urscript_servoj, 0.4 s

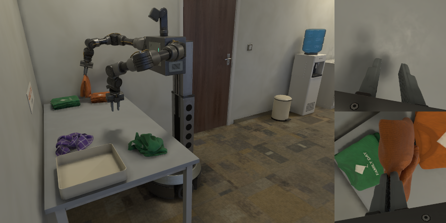R joints 108 58 -117 73 -66 4 28, 600 -579 1048, 28 -7 -96, -93 21 -29, 3. L joints 88 34 -105 99 -60 1 66, 522 181 932, 1 -26 -97, -100 -2 -1, 28. Torso joints 808. Base. Camera 840 1628 1454, -41 -84 -36, -89 45 -2
servoj([1.8801, 1.0159, -2.0464, 1.2657, -1.1564, 0.0757, 0.4878]) # right
rq_move(247) # right
servoj([1.5307, 0.5928, -1.8299, 1.7358, -1.0540, 0.0223, 1.1459]) # left
rq_move(190) # left
set_torso([0.808])
set_base([0.000, 0.000, 0.0000])

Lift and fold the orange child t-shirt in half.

servoj([1.8810, 1.2014, -2.0460, 1.5926, -1.0492, -0.1285, 0.5909]) # right
rq_move(255) # right
servoj([1.5314, 0.5936, -1.8298, 1.7370, -1.0544, 0.0219, 1.1464]) # left
